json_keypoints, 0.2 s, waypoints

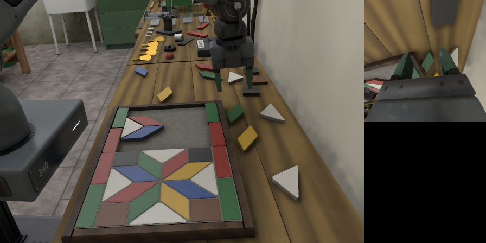R 574 198 51, 8 1 -100, 100 3 8, 61. Camera 541 -528 365, -12 86 -50, 99 10 -6
{"arm": {"points": [564.1, 197.5, 170.4, 533.2, 197.2, 47.5, 613.9, 199.7, 53.9]}}

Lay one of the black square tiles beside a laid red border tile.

{"arm": {"points": [593.1, 233.7, 166.9, 558.7, 234.4, 45.1, 639.6, 234.5, 49.1]}}
